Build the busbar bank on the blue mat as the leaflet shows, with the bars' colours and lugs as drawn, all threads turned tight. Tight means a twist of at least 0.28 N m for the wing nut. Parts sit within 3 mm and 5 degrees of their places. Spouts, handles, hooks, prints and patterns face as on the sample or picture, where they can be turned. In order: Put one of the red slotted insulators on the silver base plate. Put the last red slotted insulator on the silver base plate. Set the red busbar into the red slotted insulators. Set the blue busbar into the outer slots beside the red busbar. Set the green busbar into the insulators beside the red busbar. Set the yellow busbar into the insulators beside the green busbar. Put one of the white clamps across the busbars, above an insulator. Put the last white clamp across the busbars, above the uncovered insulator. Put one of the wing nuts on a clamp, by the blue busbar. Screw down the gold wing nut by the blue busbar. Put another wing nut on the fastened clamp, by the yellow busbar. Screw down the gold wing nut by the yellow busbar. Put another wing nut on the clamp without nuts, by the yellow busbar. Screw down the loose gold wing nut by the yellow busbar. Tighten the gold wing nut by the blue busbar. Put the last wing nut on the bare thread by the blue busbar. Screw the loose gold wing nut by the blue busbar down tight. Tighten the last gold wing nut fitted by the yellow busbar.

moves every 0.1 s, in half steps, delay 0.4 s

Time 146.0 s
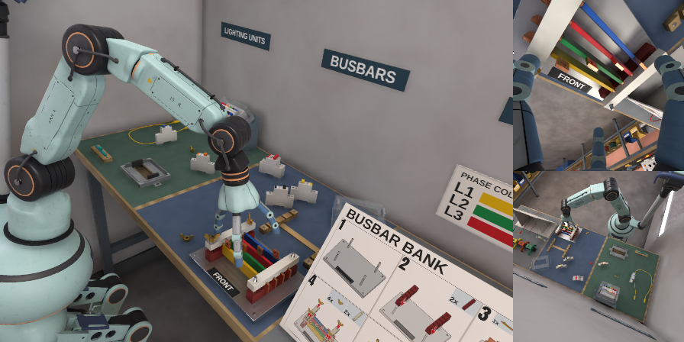C530 R504635405520597484576475441142t500416646i571541646m429541646e417545445

R472500490t500501500
R471500497
R475500506t500498499
R478500511t500497499
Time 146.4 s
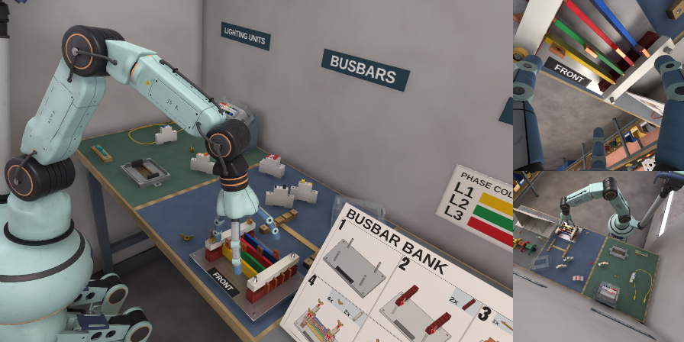C530 R503635400520597484576474440142t500419647i571541646m429541646e417545443

R485500519t500496498
R491500524t500495498
R500500526t500495498
R508500525500500500500
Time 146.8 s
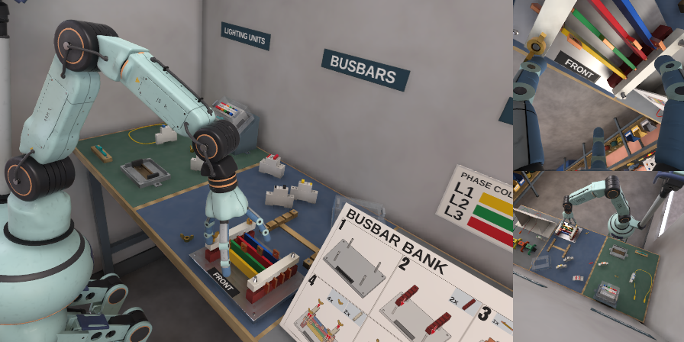C530 R497636399520597484576474440142t500422648i571541646m429541646e413543444

R516500521t500496499
R522500518
R525500510
R529500503
